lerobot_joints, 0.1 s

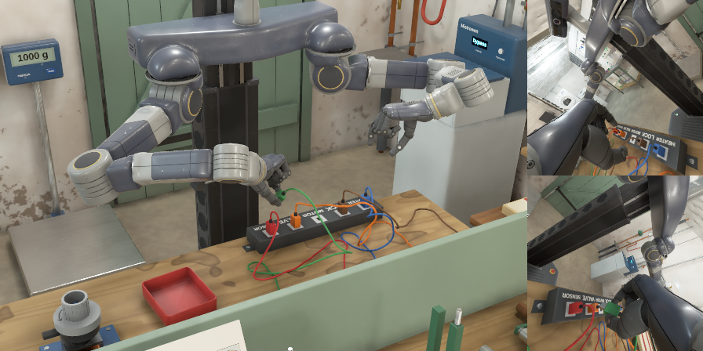R joints 51 78 -77 96 135 -90 -105, 361 -89 140, 5 50 -86, -83 50 25, 8, tips 17 32 124, 16 64 125, 7 45 62, -10 43 56, -22 41 51. L joints 60 87 -74 88 147 -103 -93, 360 183 200, -9 -41 -91, 65 67 -36, 24, tips 15 -20 124, 15 -74 125, 6 -44 74, -10 -40 66, -21 -39 59. Torso joints 470. Base. Camera 1516 -717 900, -78 40 -48, 46 89 0
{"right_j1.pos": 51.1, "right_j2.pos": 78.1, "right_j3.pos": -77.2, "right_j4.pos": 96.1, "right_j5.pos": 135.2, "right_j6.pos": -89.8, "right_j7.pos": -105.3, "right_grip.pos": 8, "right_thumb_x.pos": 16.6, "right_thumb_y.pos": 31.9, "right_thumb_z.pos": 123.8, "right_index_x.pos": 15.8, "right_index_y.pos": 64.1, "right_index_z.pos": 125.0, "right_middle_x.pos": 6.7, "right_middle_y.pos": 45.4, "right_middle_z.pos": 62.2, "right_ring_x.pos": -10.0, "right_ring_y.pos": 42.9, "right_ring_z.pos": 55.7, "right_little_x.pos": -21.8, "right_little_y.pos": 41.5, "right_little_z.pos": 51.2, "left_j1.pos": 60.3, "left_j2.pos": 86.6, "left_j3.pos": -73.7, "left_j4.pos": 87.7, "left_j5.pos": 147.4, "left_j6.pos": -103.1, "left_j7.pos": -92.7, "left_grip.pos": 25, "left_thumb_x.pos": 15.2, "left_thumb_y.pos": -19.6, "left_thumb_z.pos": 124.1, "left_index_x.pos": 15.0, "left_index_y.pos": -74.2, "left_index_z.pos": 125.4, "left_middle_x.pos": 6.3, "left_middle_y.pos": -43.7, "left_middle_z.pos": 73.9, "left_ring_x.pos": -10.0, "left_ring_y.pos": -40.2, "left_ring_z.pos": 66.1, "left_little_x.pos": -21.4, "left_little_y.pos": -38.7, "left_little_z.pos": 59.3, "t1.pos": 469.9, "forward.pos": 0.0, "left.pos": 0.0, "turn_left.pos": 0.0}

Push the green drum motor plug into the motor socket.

{"right_j1.pos": 47.7, "right_j2.pos": 75.4, "right_j3.pos": -76.1, "right_j4.pos": 97.6, "right_j5.pos": 133.4, "right_j6.pos": -87.5, "right_j7.pos": -111.1, "right_grip.pos": 0, "right_thumb_x.pos": 17.3, "right_thumb_y.pos": 42.1, "right_thumb_z.pos": 120.8, "right_index_x.pos": 17.3, "right_index_y.pos": 53.2, "right_index_z.pos": 122.0, "right_middle_x.pos": 6.7, "right_middle_y.pos": 45.4, "right_middle_z.pos": 62.2, "right_ring_x.pos": -10.2, "right_ring_y.pos": 43.3, "right_ring_z.pos": 55.5, "right_little_x.pos": -21.4, "right_little_y.pos": 41.5, "right_little_z.pos": 51.2, "left_j1.pos": 60.3, "left_j2.pos": 86.7, "left_j3.pos": -73.7, "left_j4.pos": 87.7, "left_j5.pos": 147.5, "left_j6.pos": -103.2, "left_j7.pos": -92.6, "left_grip.pos": 26, "left_thumb_x.pos": 14.9, "left_thumb_y.pos": -19.0, "left_thumb_z.pos": 124.1, "left_index_x.pos": 14.9, "left_index_y.pos": -73.8, "left_index_z.pos": 125.4, "left_middle_x.pos": 6.3, "left_middle_y.pos": -43.8, "left_middle_z.pos": 74.1, "left_ring_x.pos": -10.0, "left_ring_y.pos": -40.2, "left_ring_z.pos": 66.2, "left_little_x.pos": -21.1, "left_little_y.pos": -38.7, "left_little_z.pos": 59.3, "t1.pos": 469.0, "forward.pos": 0.0, "left.pos": 0.0, "turn_left.pos": 0.0}
